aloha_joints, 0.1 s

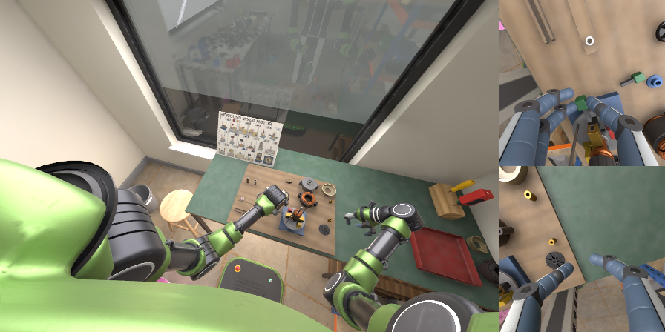R joints 32 6 97 39 -111 85, 455 -386 144, 0 -3 -100, -26 -96 3, 44, tips 0 -21 145, 12 20 147, -12 61 146. L joints -34 1 96 -3 -63 -171, 439 -24 93, -11 1 -99, 89 -44 -11, 13, tips 0 14 147, 12 -20 146, -12 -13 149. Torso joints 802. Base. Camera 102 20 947, 54 17 -82, 29 -96 0
[-0.595, 0.009, 1.681, -0.050, -1.100, -2.984, 0.10, 0.000, 0.014, 0.147, 0.012, -0.020, 0.146, -0.012, -0.013, 0.149, 0.566, 0.113, 1.698, 0.689, -1.940, 1.484, 0.35, 0.000, -0.021, 0.145, 0.012, 0.020, 0.147, -0.012, 0.061, 0.146, 0.802, 0.000, 0.000, 0.000]

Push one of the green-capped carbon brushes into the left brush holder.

[-0.606, 0.020, 1.671, -0.056, -1.109, -2.983, 0.00, 0.000, 0.010, 0.146, 0.012, -0.020, 0.146, -0.012, -0.005, 0.146, 0.565, 0.113, 1.698, 0.689, -1.940, 1.484, 0.35, 0.000, -0.021, 0.145, 0.012, 0.020, 0.147, -0.012, 0.061, 0.146, 0.802, 0.000, 0.000, 0.000]
